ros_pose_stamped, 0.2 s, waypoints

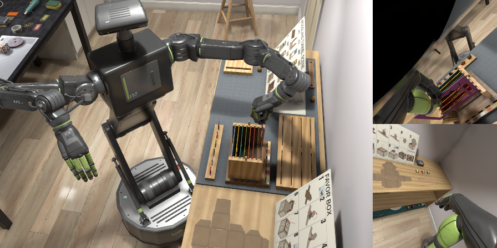R 374 -343 383, 0 0 -100, 100 0 0, 96, tips 15 -12 123, 21 106 124, 4 106 125, -13 107 122, -28 104 102. L 498 286 282, 11 -8 -99, 72 69 2, 0, tips 15 -40 125, 24 -54 126, 7 -53 126, -10 -42 59, -22 -40 54. Base. Camera 1189 -407 1332, -59 32 -74, 54 84 -7
right_pose: {position: {x: 0.3743, y: -0.3434, z: 0.3827}, orientation: {x: -0.707, y: -0.707, z: 0.000, w: 0.001}}
right_gripper: {position: 0.0960}
right_thumb: {thumb_x: 0.0149, thumb_y: -0.0120, thumb_z: 0.1231}
right_index: {index_x: 0.0211, index_y: 0.1056, index_z: 0.1242}
right_middle: {middle_x: 0.0039, middle_y: 0.1063, middle_z: 0.1253}
right_ring: {ring_x: -0.0125, ring_y: 0.1067, ring_z: 0.1216}
right_little: {little_x: -0.0282, little_y: 0.1044, little_z: 0.1022}
left_pose: {position: {x: 0.4983, y: 0.2856, z: 0.2820}, orientation: {x: 0.391, y: 0.918, z: -0.015, w: 0.067}}
left_gripper: {position: 0.0000}
left_thumb: {thumb_x: 0.0153, thumb_y: -0.0402, thumb_z: 0.1250}
left_index: {index_x: 0.0236, index_y: -0.0539, index_z: 0.1256}
left_middle: {middle_x: 0.0069, middle_y: -0.0528, middle_z: 0.1260}
left_ring: {ring_x: -0.0098, ring_y: -0.0416, ring_z: 0.0589}
left_little: {little_x: -0.0216, little_y: -0.0403, little_z: 0.0536}
base: {forward: 0.0000, left: 0.0000, turn_left: 0.000}

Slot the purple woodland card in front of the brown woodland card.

right_pose: {position: {x: 0.3735, y: -0.3428, z: 0.3832}, orientation: {x: -0.707, y: -0.707, z: 0.000, w: 0.001}}
left_pose: {position: {x: 0.4966, y: 0.2866, z: 0.2727}, orientation: {x: 0.390, y: 0.918, z: -0.014, w: 0.067}}
left_gripper: {position: 0.0003}
left_thumb: {thumb_x: 0.0159, thumb_y: -0.0477, thumb_z: 0.1228}
left_index: {index_x: 0.0231, index_y: -0.0518, index_z: 0.1246}
left_middle: {middle_x: 0.0063, middle_y: -0.0494, middle_z: 0.1242}
left_ring: {ring_x: -0.0098, ring_y: -0.0413, ring_z: 0.0591}
left_little: {little_x: -0.0214, little_y: -0.0403, little_z: 0.0536}
base: {forward: -0.0001, left: 0.0002, turn_left: -0.001}
